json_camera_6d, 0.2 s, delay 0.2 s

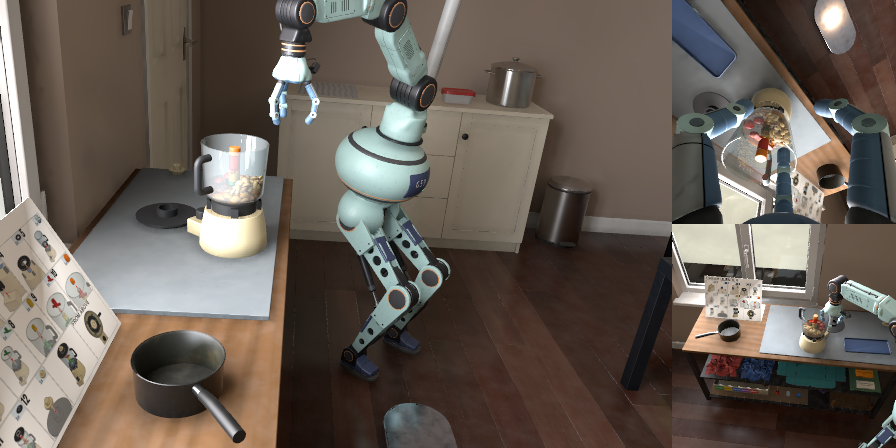R -116 -270 1518, -9 92 38, 41 38 -83, 78, tips 0 -47 147, 40 24 146, -41 23 146. Base. Camera 694, 9 -92 -39
{"arm": {"position": [-0.116, -0.270, 1.518], "rotation": [0.910, -0.083, 0.407, 0.407, 0.381, -0.830], "gripper": 0.078, "thumb": [0.000, -0.047, 0.147], "index": [0.040, 0.024, 0.146], "middle": [-0.041, 0.023, 0.146]}, "base": [0.000, 0.000, 0.000]}

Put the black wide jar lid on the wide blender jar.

{"arm": {"position": [-0.116, -0.269, 1.517], "rotation": [0.910, -0.084, 0.407, 0.407, 0.382, -0.830], "gripper": 0.078, "thumb": [0.000, -0.046, 0.147], "index": [0.040, 0.024, 0.146], "middle": [-0.041, 0.023, 0.146]}, "base": [-0.026, -0.062, 0.000]}
